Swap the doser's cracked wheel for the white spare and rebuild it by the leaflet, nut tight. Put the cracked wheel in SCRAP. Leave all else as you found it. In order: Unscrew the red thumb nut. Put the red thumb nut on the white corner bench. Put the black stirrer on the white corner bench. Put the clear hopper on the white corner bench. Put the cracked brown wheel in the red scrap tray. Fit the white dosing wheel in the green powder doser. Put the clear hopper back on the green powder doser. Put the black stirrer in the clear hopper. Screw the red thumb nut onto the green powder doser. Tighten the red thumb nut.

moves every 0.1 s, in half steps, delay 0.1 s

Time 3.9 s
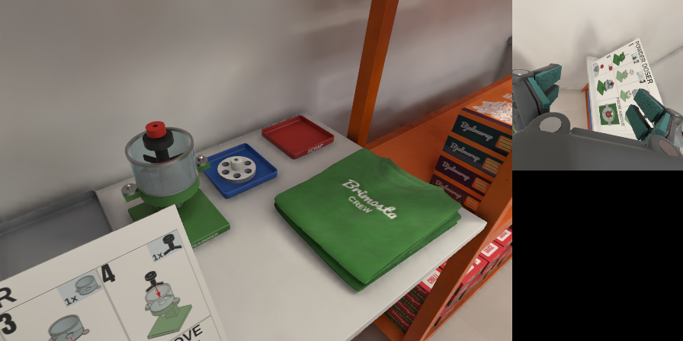C539 R489556245423564493474480595112e650523281

hold
B504500500
B515500500
B529500500
B542500500
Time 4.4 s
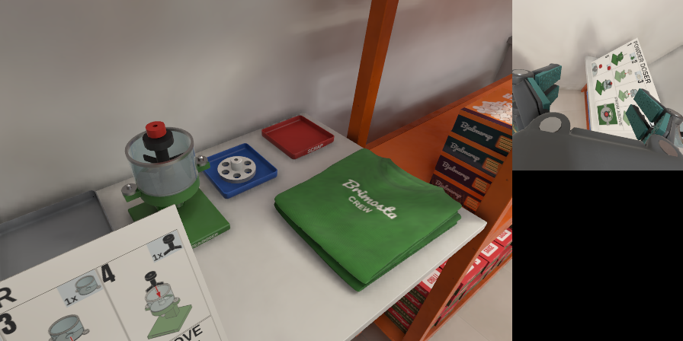C539 R487555250423564493475479594112e647523287

R498502503 B552500500
B557500500
B558500500
B554500500
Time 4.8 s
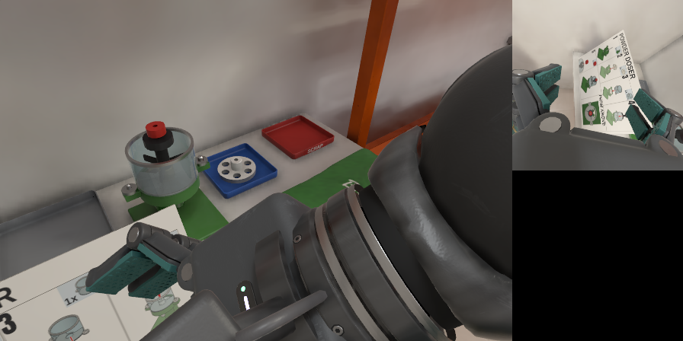C539 R478556269423564493474480595112e640523303

B547500500
B536500500
B522500500
hold
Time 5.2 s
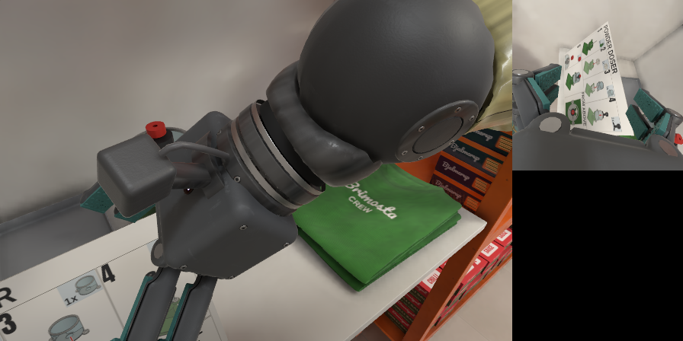C539 R470556286423564493474480595112e631523321

hold
hold
hold
hold
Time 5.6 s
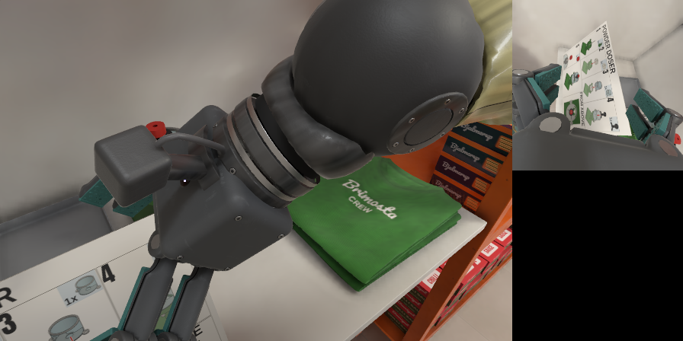C539 R470556287423564493474480595112e630523323

hold
hold
hold
R503502514498504496500
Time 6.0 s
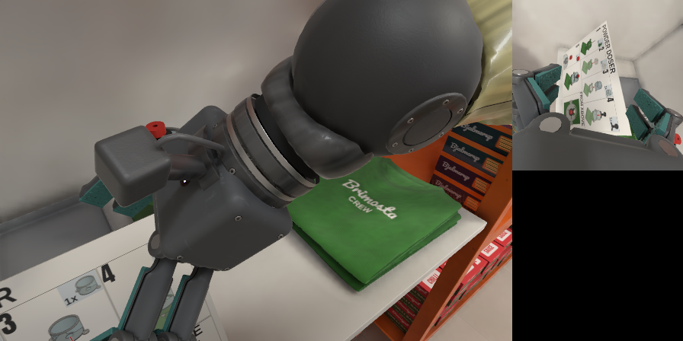C539 R470556286423564493474480595112e630523323

R505504532498508492493
R506508559496514485500
R505510583492520480490
R503512599491524474500
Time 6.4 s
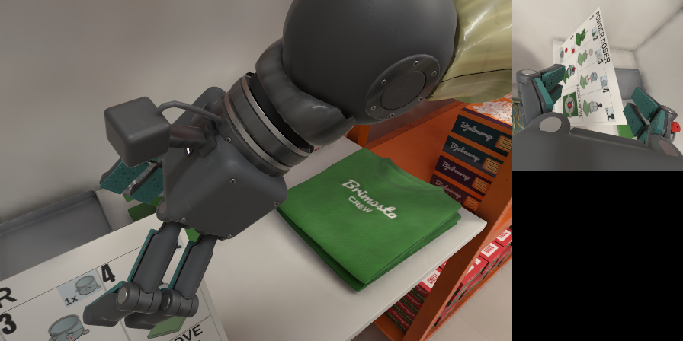C539 R471557298430571498482486597099e630524323

R502514605492526473494
R497516604492526473500
R493516604490526472495
R488514603490526472500
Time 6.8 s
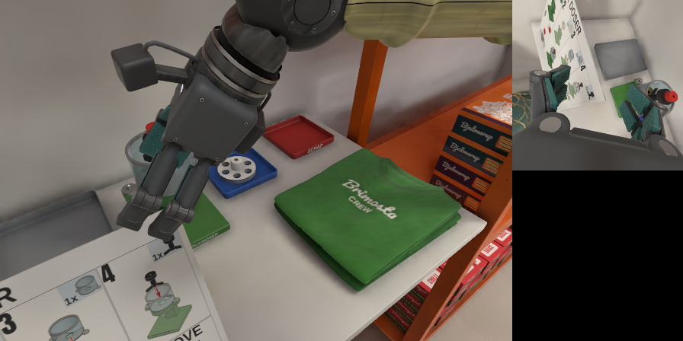C539 R471560318443582503497494600090e625523324

R482514601492528473494
R478514601492528473500
R473514600492528473494
R471516601493526471500
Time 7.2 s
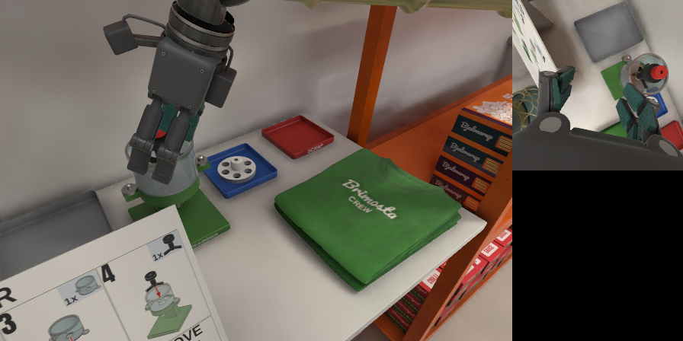C539 R468563340462592505516501599079e612522325

R466514597493526471494
R460514596492526473500
R455514595492526473495
R456514591493526474500
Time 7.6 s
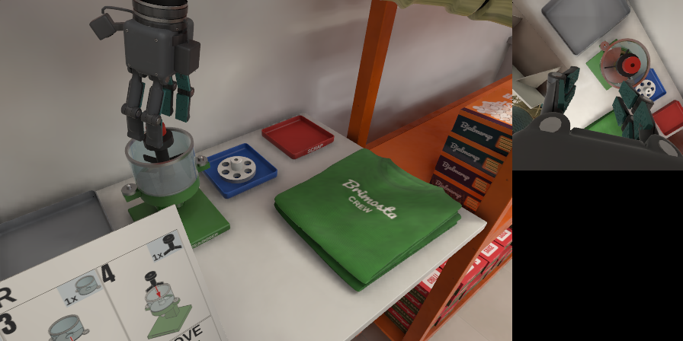C539 R459566364485599503537503593064e582524326

R455512581495524475500
R465510559498518482500
R475508536498510489500
R489502517501504496500
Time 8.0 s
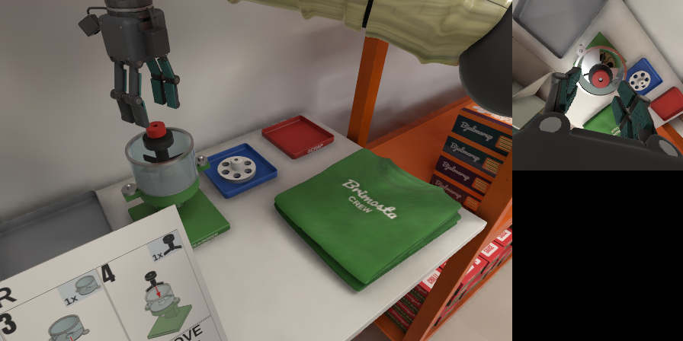C539 R452568377498600500549501587064e563530326

R497500505502502497497
R498500499503502499497
hold
hold
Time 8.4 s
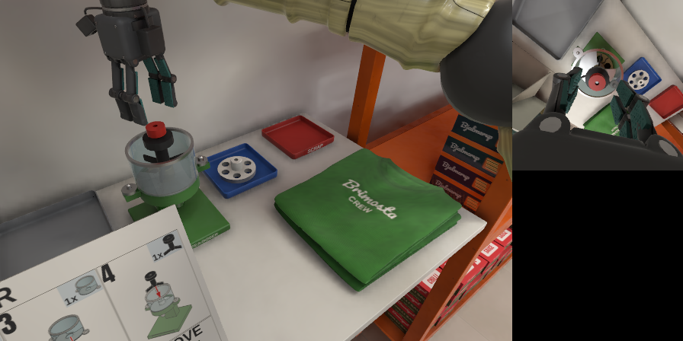C539 R451568378500600500550500587061e558532325

hold
hold
R501508498
R501518498500500500491
R501532498
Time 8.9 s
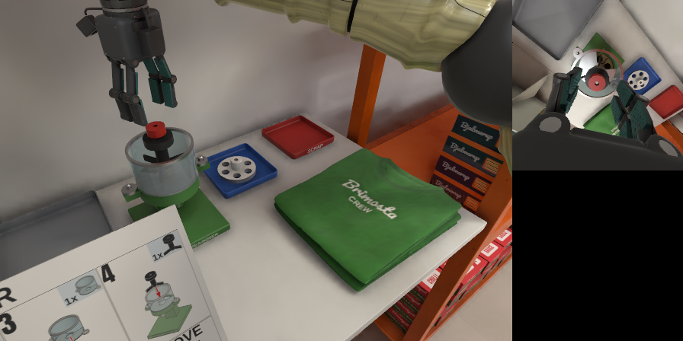C539 R452569378500600500550500587061e559532325

R502542497e510502507
R501536498e508502506
R501522498
R500510500
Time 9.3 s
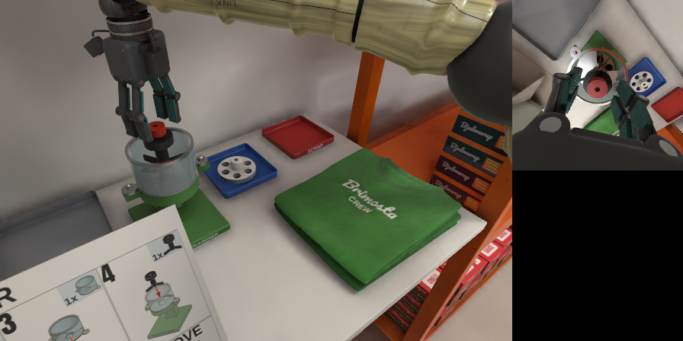C539 R452577378500600500550500587059e561532327

hold
hold
R501500498500500500469
hold
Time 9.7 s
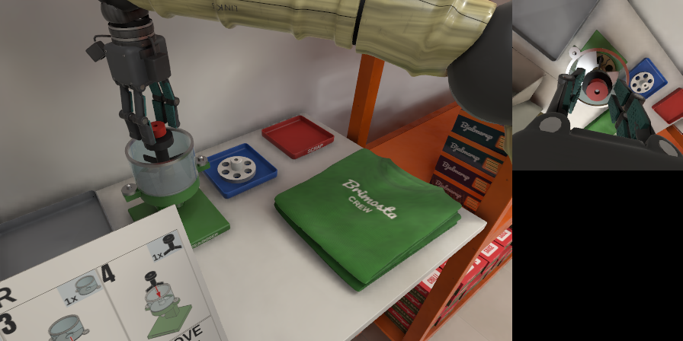C539 R452578378500600500550500587049e561533327

hold
hold
hold
hold
R500498500501458498500
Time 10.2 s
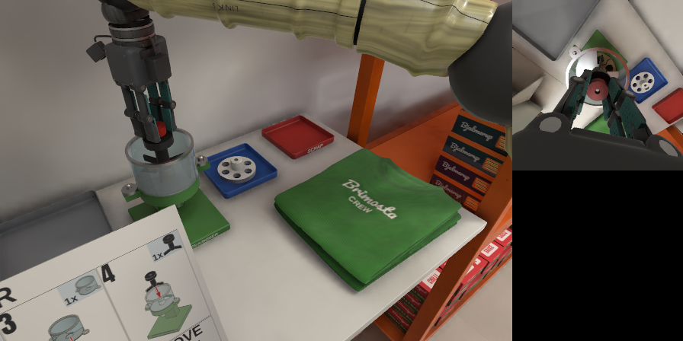C539 R452578378500600500550500587031e561533327

R500498500501416498500
R500498500500400500500
R500498500502400501500
R500498500502400501500
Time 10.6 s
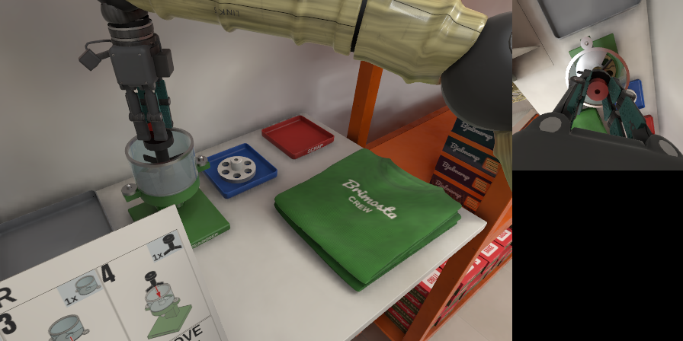C539 R452578377500600500494500600031e562536330

R500498500502400501500
R500498500502400501500e504516512
R500498500502400501500
R500498500502402501500
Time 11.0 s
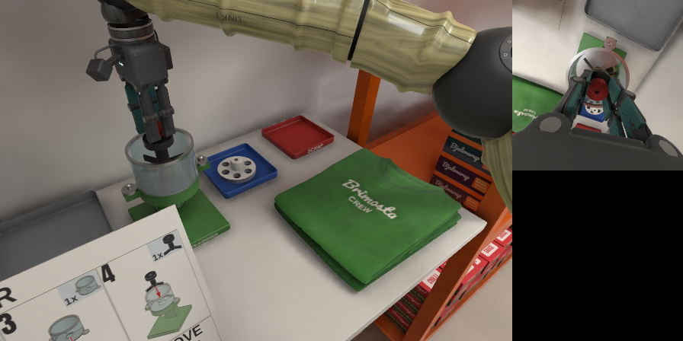C539 R452578377501600500421501562031e562542334

R499498502502402501500
R499498502502400501500
R499498502501400503500
R501498503501402503500
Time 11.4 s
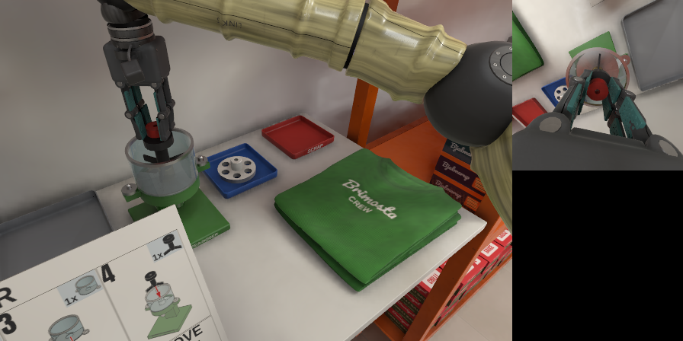C539 R452578377501600500400501492031e562546337

R499498502501402503500
R499498502501400503500
R499498502501408503500
R499498502501444503500
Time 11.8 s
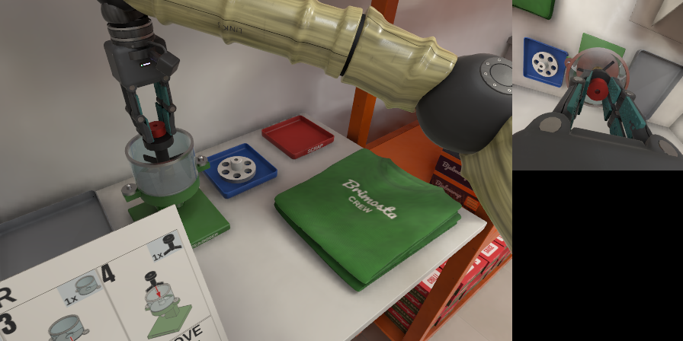C539 R452578377501600500431501428031e562550339

R499498502501480503500
hold
hold
R499498502501500503512
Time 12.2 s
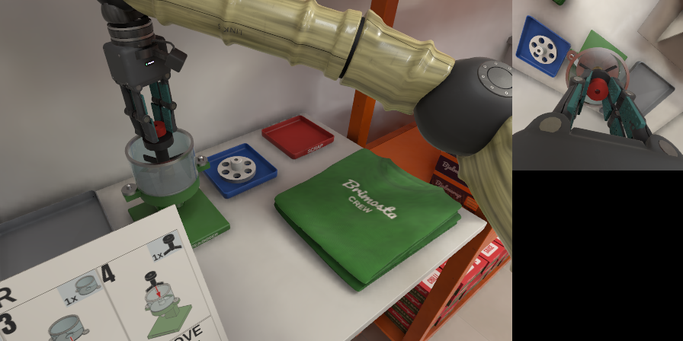C539 R452578377501600500438501422031e562551339

hold
hold
hold
R499500497500508500500e502488494
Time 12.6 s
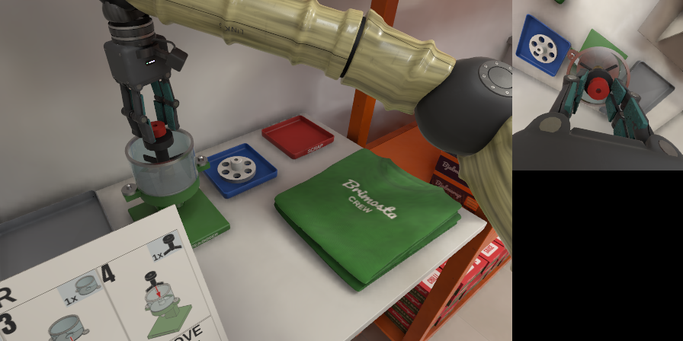C539 R452578378500600500438500422043e562551340

R500500500500544500500e502474487
R501498498500582500500
R499498497500600500500
R498500499500604500500
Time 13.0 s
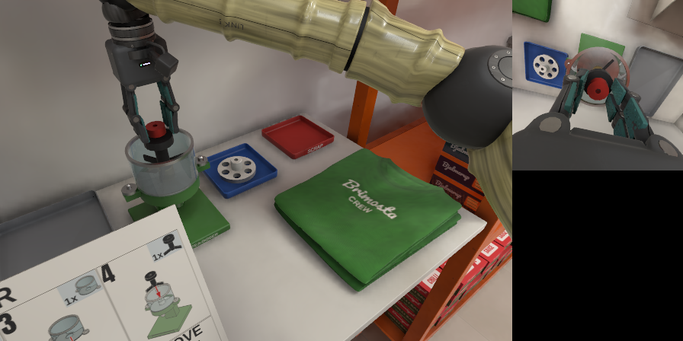C539 R452578377500600500412500453043e563547338

R500498500499604502500
R500498500499602502500
R500500500500602500500e498476484
R498500499498604499500
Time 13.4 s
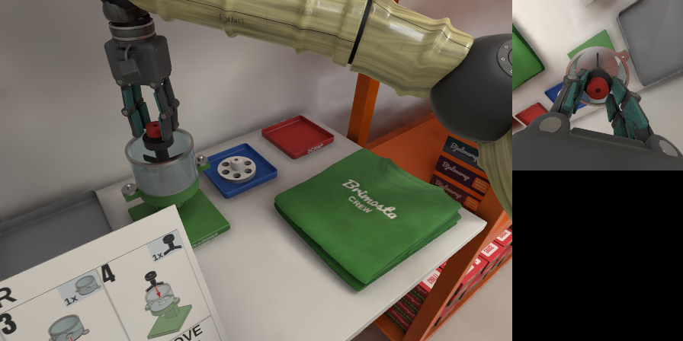C539 R452578378500600500408500538043e563542334

R499498497500604500500
R500498500500606500500
R500500500500608500500
R498500499500608500500e496472478
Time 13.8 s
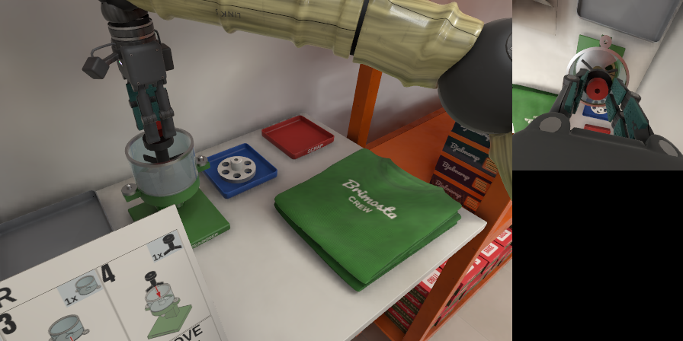C539 R452578378500600500454500589043e562538332

R501498498500608500500
R501498498500608500500
R500500500499608502500
R498500499499608502500
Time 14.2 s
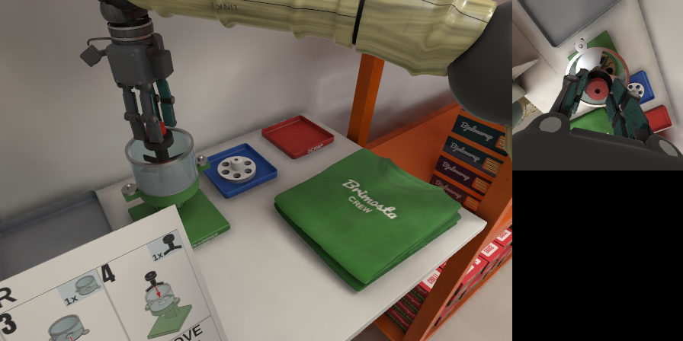C539 R452578378500600500543500590043e561531326

R498498499500608500500e488474471
R499498497500608500500
R498498499500608500500
R502500501498608499500
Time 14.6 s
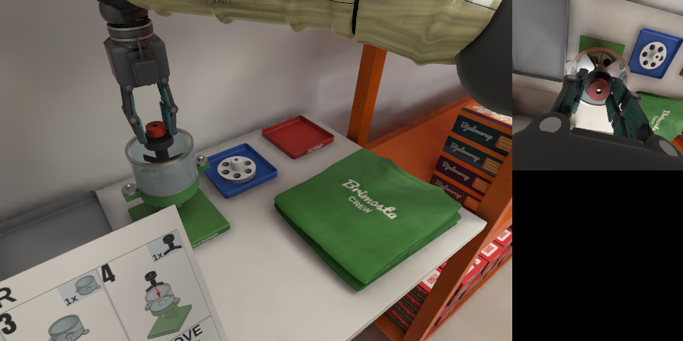C539 R452578377500600500592500540043e559527322

R500500500498608499500
R498500499500608500500e482474466
R500498500500608500500
R501498498500608500500
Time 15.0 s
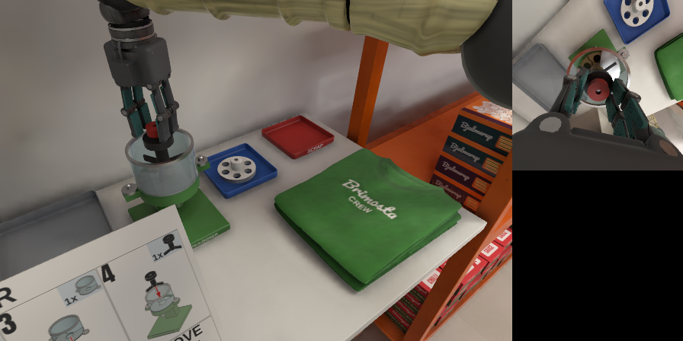C539 R452578377500600500587500451043e555521314

R500500500501608498500
R500500500499608497500
R498500499500606500500e472482462
R500500500500604500500
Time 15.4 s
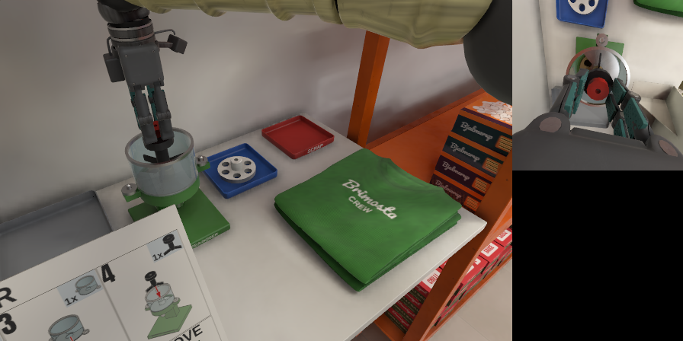C539 R452578378500600500524500403043e550518307

R501498498500580500500e488492482
R500498500500538500500
R502500501500510500500
hold
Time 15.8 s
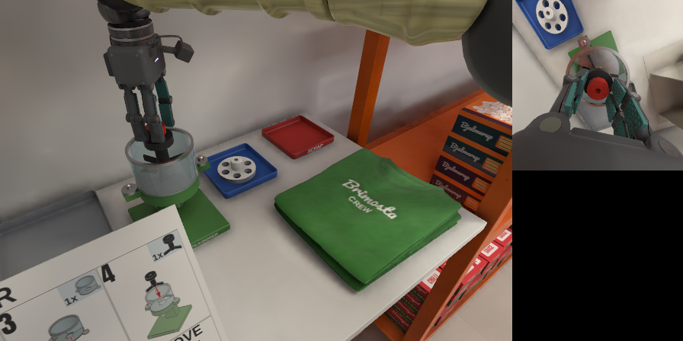C539 R452578378500600500487500401043e548517304

R498498499500500500478
hold
hold
hold
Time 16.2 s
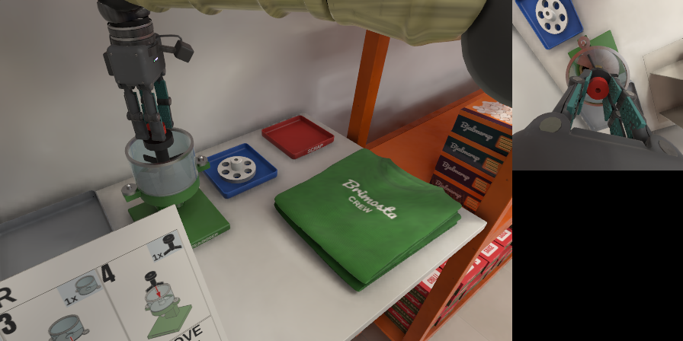C539 R452578378500600500487500401031e548517304

hold
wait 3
R501502498500454500500e535522548
R501500498500408500500e556540581
R502500501499392502500
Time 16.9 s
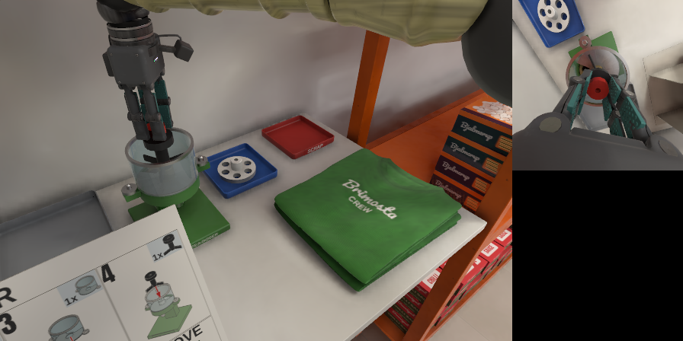C539 R452578377501600501511501401031e554521312

R500500500499390502500
R500500500500390500500
R500500500499392502500
R499500502499392502500
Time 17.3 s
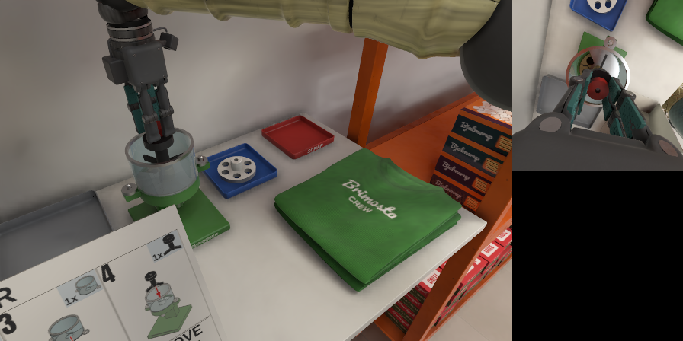C539 R452578377501600501573500432031e557525319

R499498502502390501500
R499498502502390501500
R499498502500392500500
R499498502502392501500
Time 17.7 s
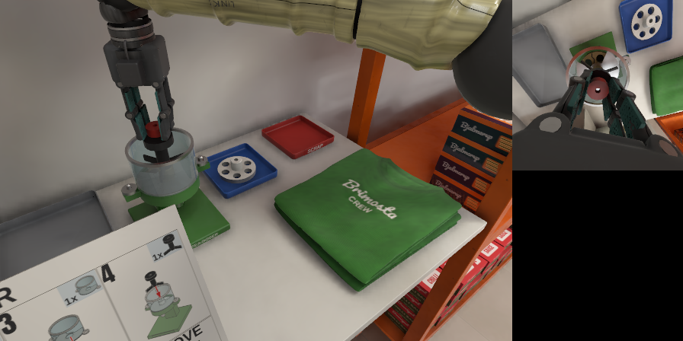C539 R452578377501600500598499517031e561532327

R498498503501392503500
R498498503499392502500
R496498502502392501500
R497498501501390503500
